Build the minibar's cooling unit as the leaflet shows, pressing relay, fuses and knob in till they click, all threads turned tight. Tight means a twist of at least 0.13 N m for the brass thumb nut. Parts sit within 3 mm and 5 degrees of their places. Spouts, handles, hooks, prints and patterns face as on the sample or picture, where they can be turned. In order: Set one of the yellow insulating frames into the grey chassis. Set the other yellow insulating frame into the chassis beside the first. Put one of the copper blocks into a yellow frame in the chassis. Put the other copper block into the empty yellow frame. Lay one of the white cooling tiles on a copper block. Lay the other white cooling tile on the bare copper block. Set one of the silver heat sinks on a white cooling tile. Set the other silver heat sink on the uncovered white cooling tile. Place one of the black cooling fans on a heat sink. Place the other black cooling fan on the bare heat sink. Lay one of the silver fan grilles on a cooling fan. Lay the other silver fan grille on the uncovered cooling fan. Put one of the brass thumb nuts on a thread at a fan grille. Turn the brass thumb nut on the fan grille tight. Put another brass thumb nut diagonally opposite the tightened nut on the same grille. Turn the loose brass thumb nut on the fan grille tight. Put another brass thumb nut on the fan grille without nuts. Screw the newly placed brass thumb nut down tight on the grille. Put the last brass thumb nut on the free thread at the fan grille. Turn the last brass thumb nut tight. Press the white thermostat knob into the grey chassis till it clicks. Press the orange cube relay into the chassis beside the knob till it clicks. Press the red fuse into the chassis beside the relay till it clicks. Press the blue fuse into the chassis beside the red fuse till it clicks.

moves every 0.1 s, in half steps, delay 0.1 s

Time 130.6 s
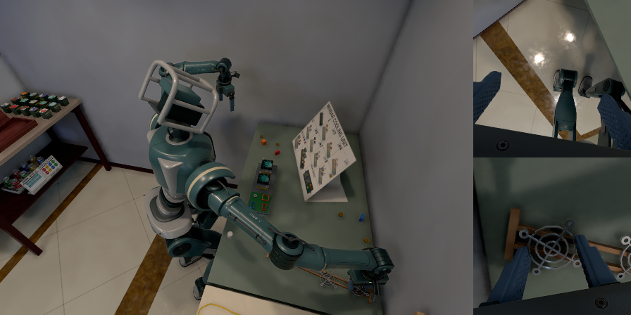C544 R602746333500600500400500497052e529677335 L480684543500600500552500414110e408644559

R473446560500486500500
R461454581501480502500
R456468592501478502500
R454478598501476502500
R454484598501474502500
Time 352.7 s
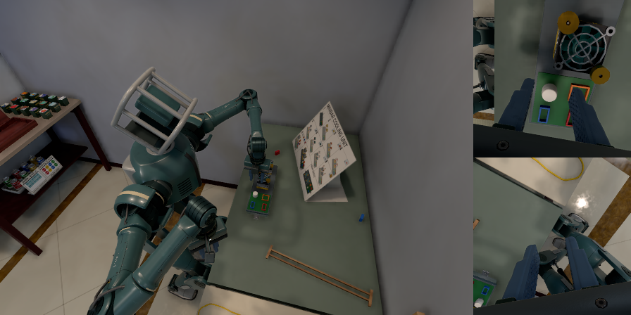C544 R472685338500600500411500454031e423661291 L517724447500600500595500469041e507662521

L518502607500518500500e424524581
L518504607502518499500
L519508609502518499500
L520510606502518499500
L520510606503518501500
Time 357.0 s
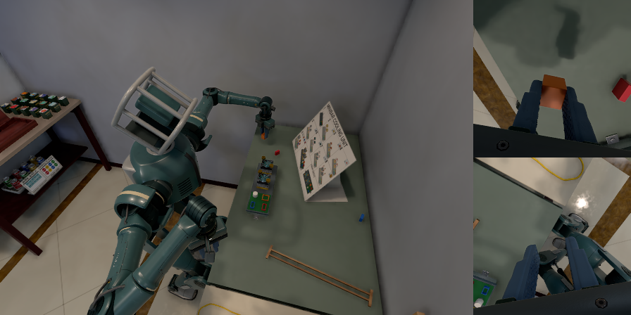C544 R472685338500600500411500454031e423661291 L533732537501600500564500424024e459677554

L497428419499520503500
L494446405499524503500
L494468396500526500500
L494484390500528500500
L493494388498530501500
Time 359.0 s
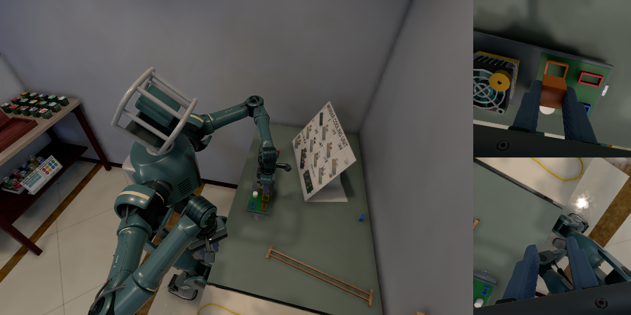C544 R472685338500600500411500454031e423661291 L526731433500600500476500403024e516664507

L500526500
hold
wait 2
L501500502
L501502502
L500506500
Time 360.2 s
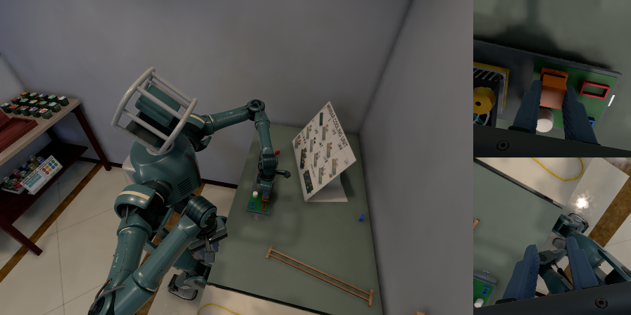C544 R472685338500600500411500454031e423661291 L527738433499600500476500403024e517668506

L500508500
L500510500e501496497
hold
L500498500e500504500
hold
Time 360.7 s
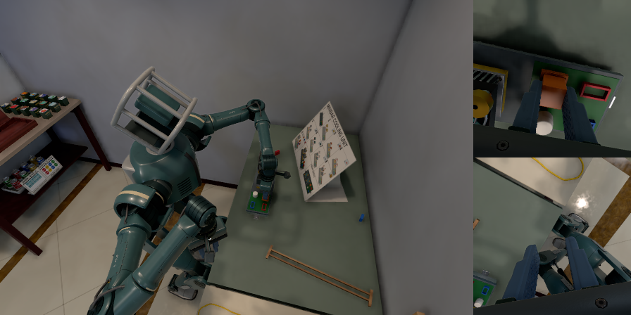C544 R472685338500600500411500454031e423661291 L527739433500600500476500403024e517668505

hold
hold
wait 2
L500504500
L500510500
L500518500
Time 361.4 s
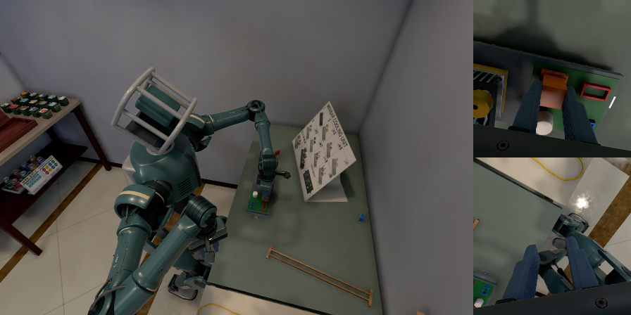C544 R472685338500600500411500454031e423661291 L527739433500600500476500403024e517669505

L500526500
L500530500
L500534500
hold
hold
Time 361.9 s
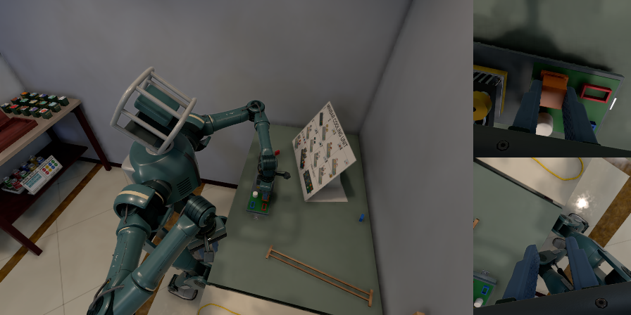C544 R471685339500600500411500454031e423661291 L527740433500600500476500403024e517670505

hold
hold
L500532500
L500536500
L500538500
L500540500
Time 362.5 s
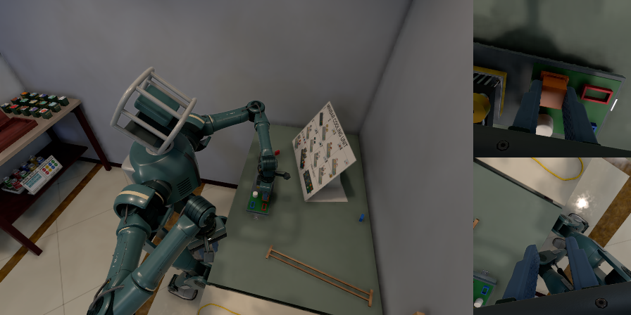C544 R471685339500600500411500454031e423661291 L527740433501600500476500403024e517670505

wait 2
L500530500
L500520500
L500508500
L500498500
L500496500
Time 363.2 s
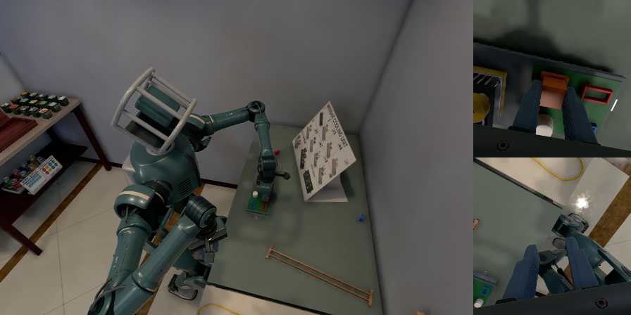C544 R472685338500600500411500454031e423661291 L527740433500600500476500403024e517670505

hold
hold
hold
L500500500500500500500
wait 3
L500500500500500500510
L500500500500500500507
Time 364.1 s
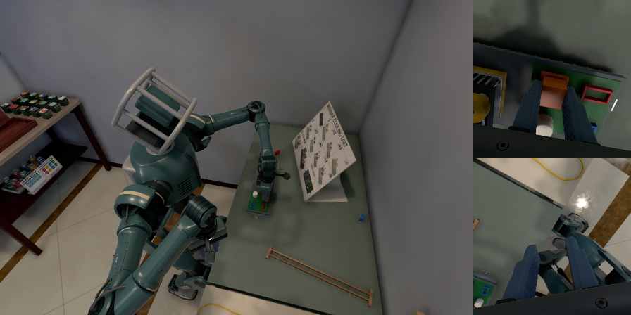C544 R472685338500600500411500454031e423661291 L527740433500600500476500403024e517670505

hold
hold
L500500500
L498486501
L499468503500498500497
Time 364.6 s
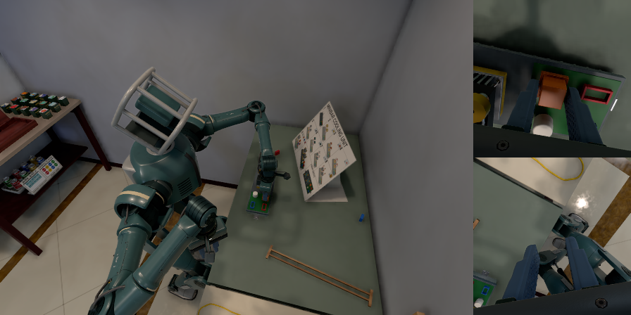C544 R472685338500600500411500454031e423661291 L527740433500600500476500403031e517670505

L502442508
L505422520500494500500
L515432549500486500500
L524458577500480500500
L528486595501474502500
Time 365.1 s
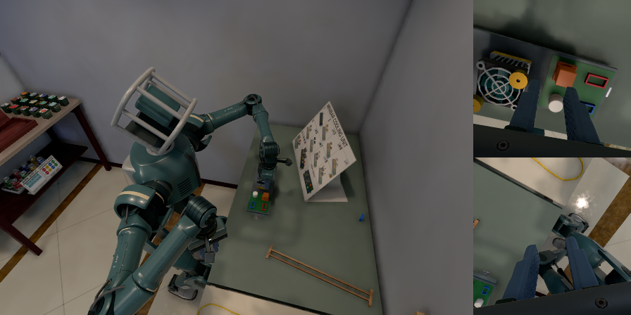C544 R472685338500600500411500454031e423661291 L529725440501600500483500402028e514664511

L529504601501472502500
L530510603500472500500e446508573
L530508603500472500500
L529502601500472500500
L530498603502472499500
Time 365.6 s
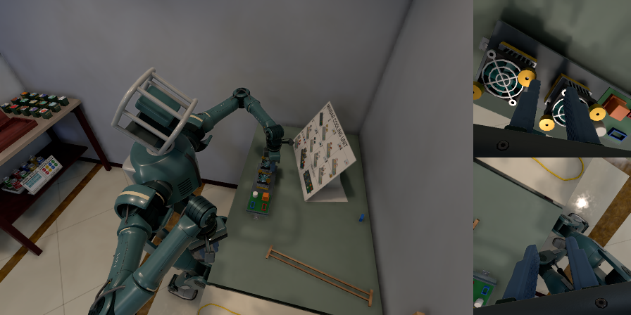C544 R472685338500600500411500454031e423661291 L536725467500600499508499400028e501666530

L530494603502472499500
L530492603502472499500
L529494601500472500500
L530496603500472500500
L529506601500474500500
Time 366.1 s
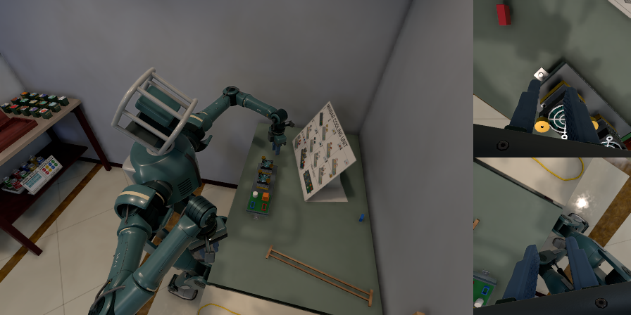C544 R472685338500600500411500454031e423661291 L544723494500600499533499406028e488670542

L529520597502474499500
L524544582502478499500
L520566564500482500500
L510566540500490500500e497506499
L503550516502496499500e502502499
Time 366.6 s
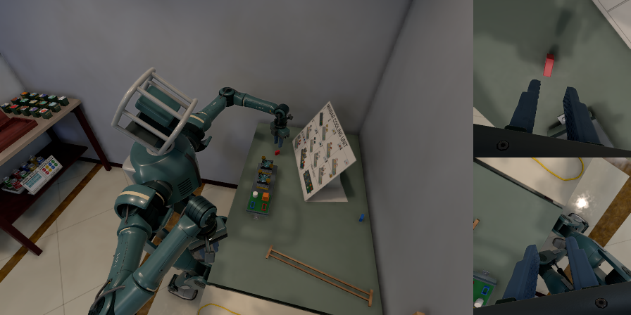C544 R472685338500600500411500454031e423661291 L550734516500600499552499414028e482673546

L501524502e503498496
hold
L502500499500500500500
hold
hold
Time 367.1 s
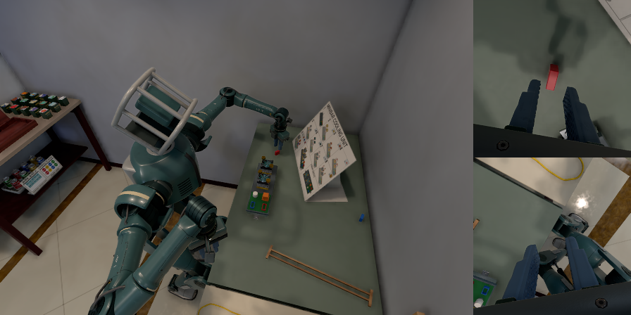C544 R472685338500600500411500454031e423661291 L550739517500600500552500415028e482673546

L500508500
L500520500
L500532500500498500500
L500540500
L500534500
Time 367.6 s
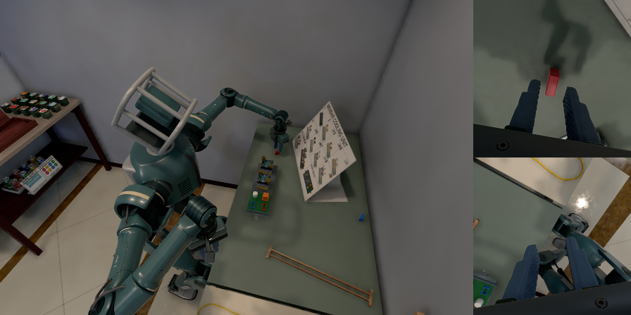C544 R472685338500600500411500454031e423661291 L550743517500600500553500415028e482673545

L500524500
L500512500
hold
hold
L500500500500500500472
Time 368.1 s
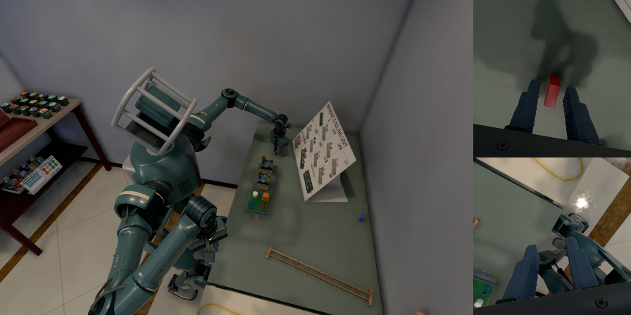C544 R472685338500600500411500454031e423661291 L550748517500600500553500415028e483674545

hold
hold
hold
hold
hold
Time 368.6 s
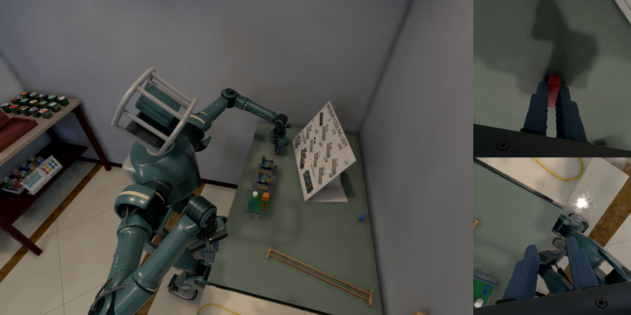C544 R472685338500600500411500454031e423661291 L550748517500600500553500415010e483674545

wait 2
L500484500
L500464500
L499438494
L498418486500496500500
L492410469500492500500
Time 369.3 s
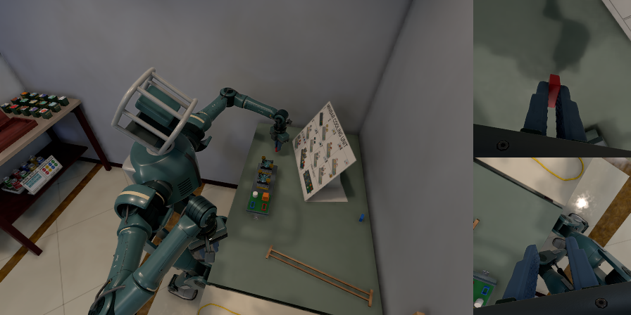C544 R472685338500600500411500454031e423661291 L550738516500600500553500415010e482673545

L485414451500488500500
L480430432501486502500
L478448417499482503500
L475468408498480501500
L473482402500478500500e532480478
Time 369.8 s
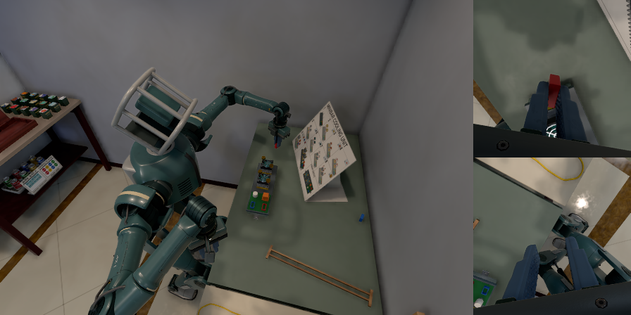C544 R472685338500600500411500454031e423661291 L546720499500600500564500423010e485670544

L472496400500476500500e536480474
L472502400500476500500e543486466
L471506399498478501500e544488463
L471506399498478501500e549486454
L472506400498476501500e549484450
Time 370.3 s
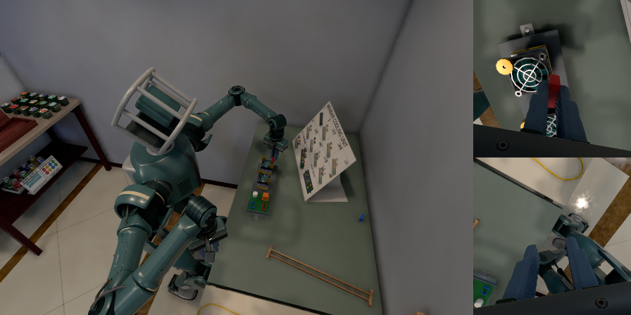C544 R472685338500600500411500454031e423661291 L538719473500600500578500438010e495666536

L472506400498476501500
L472506400500476500500
L474506399500476500500
L474508399498478501500
L472510400497478499500e541488420
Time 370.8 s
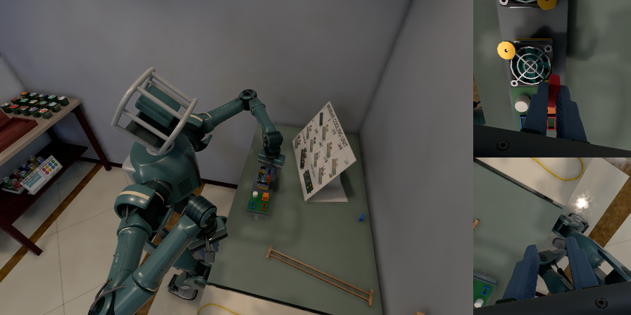C544 R472685338500600500411500454031e423661291 L531721446500600501590501456010e509662520

L473516402499478498500e538492417
L474524404500478500500e534498415
L479542419498480501500e527510423
L483556437498484501500
L490554465
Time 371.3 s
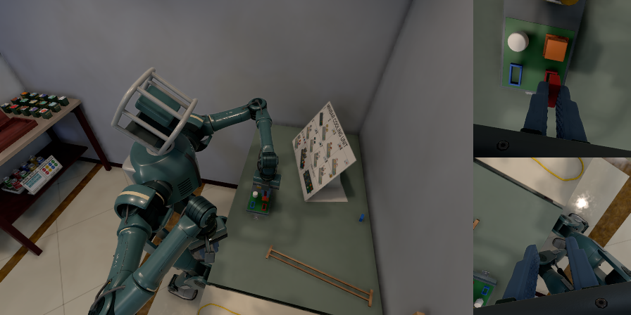C544 R472685338500600500411500454031e423661291 L525728422500600500597500474010e519662497

L497540488
L500522500
hold
hold
hold
L501500502
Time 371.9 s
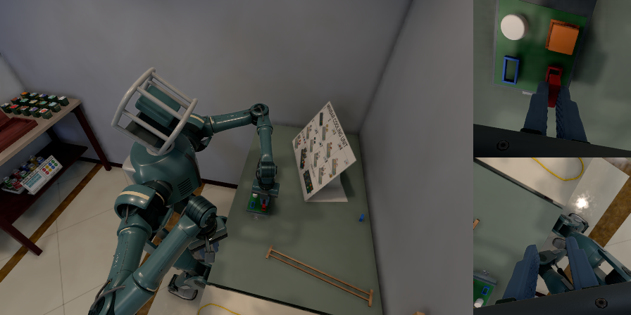C544 R472685338500600500411500454031e423661291 L524735419500600500597500476010e520666493

L501504502
L500508500
L500510500
L500510500
L498510501
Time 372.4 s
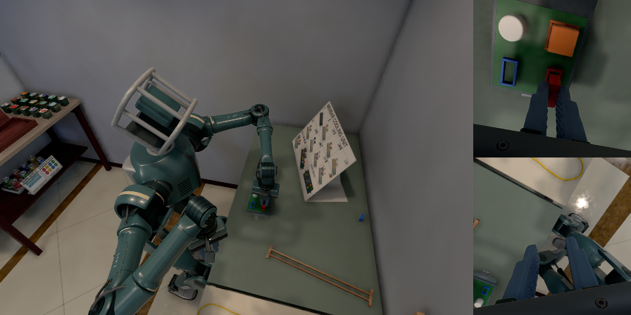C544 R472685338500600500411500454031e423661291 L524737419500600500597500476010e520667493

L498510501
L500510500
L500510500
L500510500
L500500500
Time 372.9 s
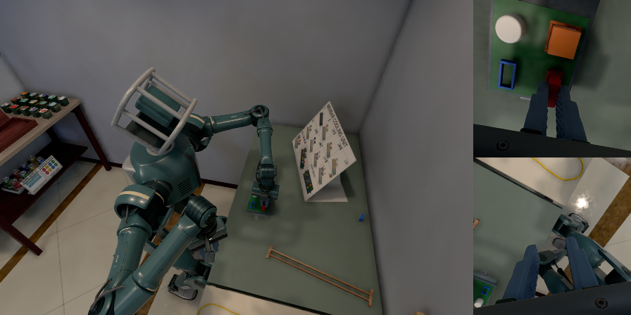C544 R472685338500600500411500454031e423661291 L524739419500600500597500476010e520668493

hold
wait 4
L500504500
L500510500
L500518500
L500524500
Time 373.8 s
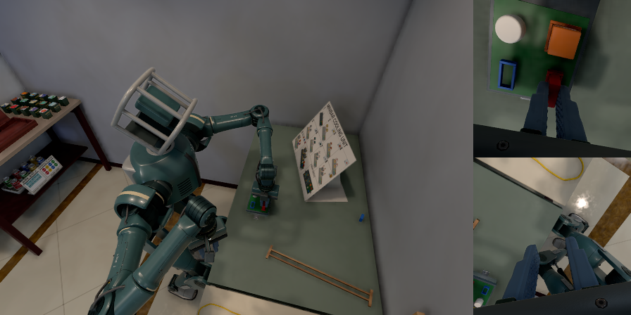C544 R472685338500600500411500454031e423661291 L524739419500600500597500476010e520668493

L500526500
L500524500
L500526500
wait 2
L500518500
L500512500
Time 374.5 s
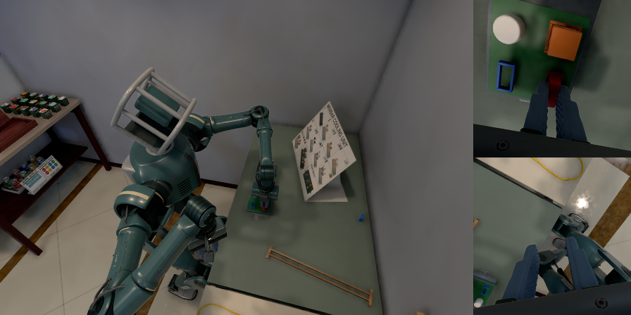C544 R471685339500600500411500454031e423661291 L524740419500600500597500476010e521669492

L500504500
L500498500
hold
L500496500
hold
hold
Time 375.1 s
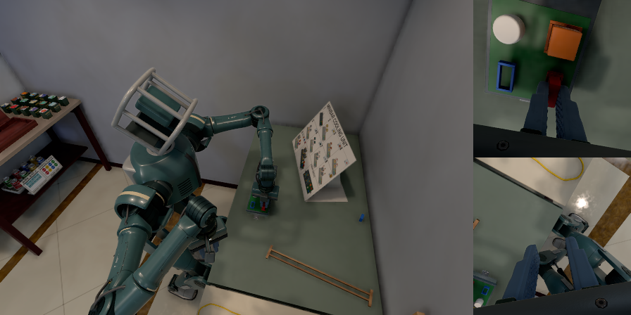C544 R472685338500600500411500454031e423661291 L524740419500600500597500476010e521669492

L500500500
hold
hold
hold
L500500500500500500510
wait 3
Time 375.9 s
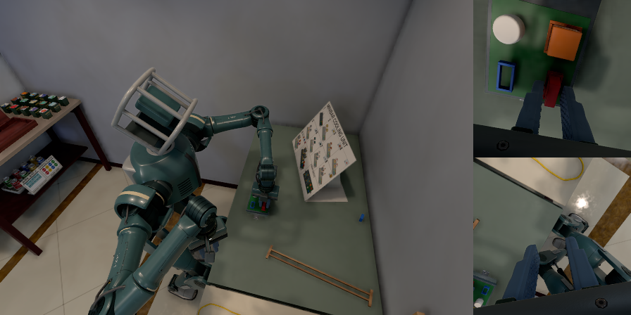C544 R472685338500600500411500454031e423661291 L524740419500600500597500476020e521669492

L500494500
L500478500
L500458500500496500500
L500444500500488500500
L500438500500480500500
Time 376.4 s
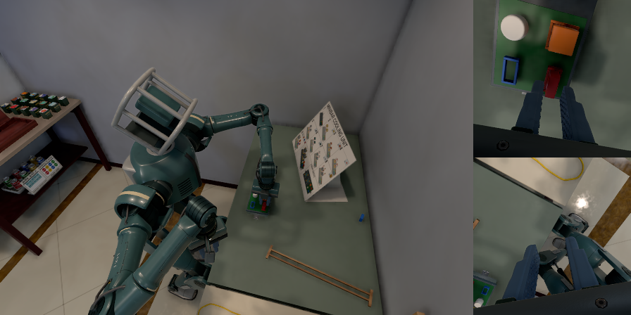C544 R472685338500600500411500454031e423661291 L524734419500600500597500478020e520666493

L500440500500470500500
L500446500500464500500
L500458500500462500500
L500474500500456500500
L500490500500440500500
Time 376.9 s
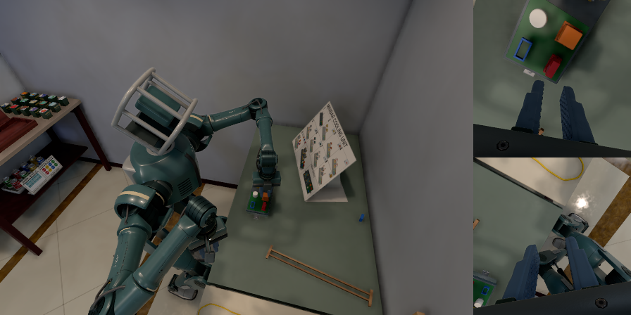C544 R472685338500600500411500454031e423661291 L524720419500600499600500507020e519659494

L500498500500420500500e496484497
L500500500501404502500
L500500500501396502500
L500500500500390500500
L500500500500388500500
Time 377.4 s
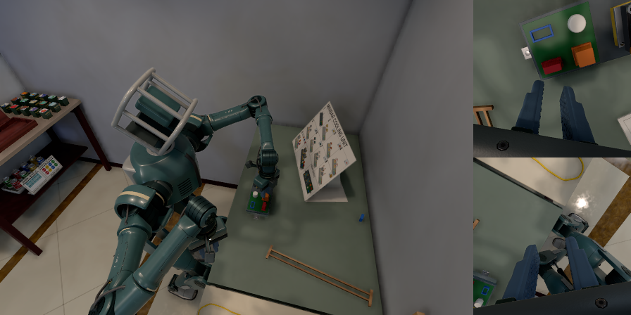C544 R472685338500600500411500454031e423661291 L524720419500600500564500577020e518656494

L500500500500388500500e496480495
L500500500500388500500
L500500500500388500500
L500500500500394500500
L500500500501404502500
